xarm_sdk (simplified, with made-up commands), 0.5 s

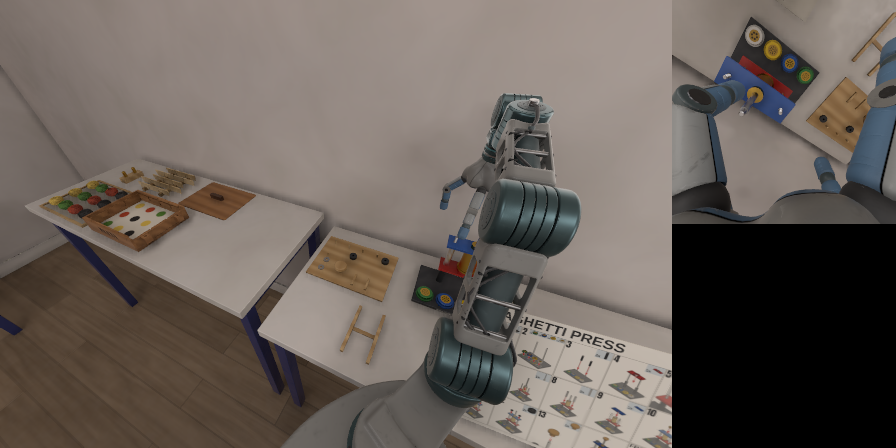R 363 -433 340, 0 0 -100, 85 52 0, 125, tips 0 -71 158, 124 0 138, 0 73 157, -124 0 139. Base. Camera 18 128 760, 70 -32 -64, -41 -91 0
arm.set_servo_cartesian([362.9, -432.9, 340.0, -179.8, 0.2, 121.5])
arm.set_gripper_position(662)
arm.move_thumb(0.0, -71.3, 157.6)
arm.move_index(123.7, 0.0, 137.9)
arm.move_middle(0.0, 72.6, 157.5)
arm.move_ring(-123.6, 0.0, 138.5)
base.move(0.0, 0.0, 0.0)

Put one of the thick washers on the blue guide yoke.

arm.set_servo_cartesian([429.7, -341.1, 296.3, -180.0, 0.1, 128.4])
arm.set_gripper_position(428)
arm.move_thumb(0.0, -47.8, 157.6)
arm.move_index(123.5, 0.0, 138.7)
arm.move_middle(0.0, 49.7, 157.5)
arm.move_ring(-124.1, 0.0, 138.5)
